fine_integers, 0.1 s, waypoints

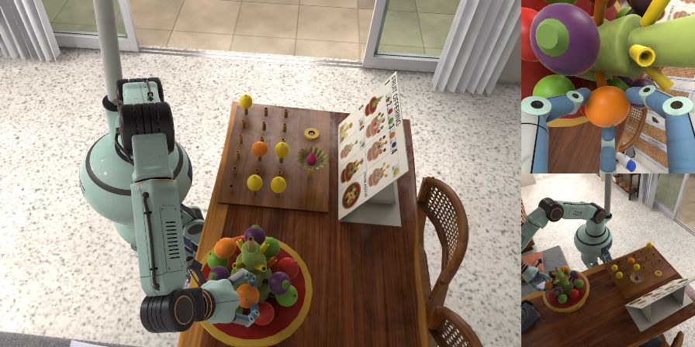R 95 -570 1012, 65 26 -72, 74 -43 51, 44, tips 0 -30 146, 27 15 146, -25 15 146. Base. Camera -29 -1016 1997, 21 60 -77, 95 -32 1
9467,-56968,101209,22767,15712,10939,4404,0,-2990,14585,2670,1537,14573,-2542,1469,14579,0,0,0

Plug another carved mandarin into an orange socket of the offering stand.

9500,-56742,101092,22804,15783,10712,2965,0,-1784,14184,1168,540,13973,-1144,573,13978,-40,44,-4
